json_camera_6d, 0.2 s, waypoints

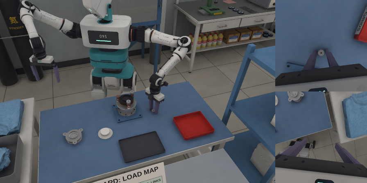R -576 -78 1423, 0 77 63, -99 -8 10, 128. L 110 130 1506, 0 77 63, 65 48 -59, 39. Base. Camera 1068, 0 -77 -63
{"right": {"position": [-0.576, -0.078, 1.423], "rotation": [-0.125, 0.630, -0.767, -0.992, -0.078, 0.098], "gripper": 0.128}, "left": {"position": [0.110, 0.130, 1.506], "rotation": [0.759, -0.414, 0.502, 0.651, 0.480, -0.588], "gripper": 0.039}, "base": [0.000, 0.000, 0.000]}

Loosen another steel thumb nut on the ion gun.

{"right": {"position": [-0.576, -0.078, 1.423], "rotation": [-0.125, 0.630, -0.767, -0.992, -0.078, 0.098], "gripper": 0.128}, "left": {"position": [0.108, 0.093, 1.475], "rotation": [0.915, -0.255, 0.311, 0.402, 0.578, -0.710], "gripper": 0.039}, "base": [0.000, 0.000, -0.001]}
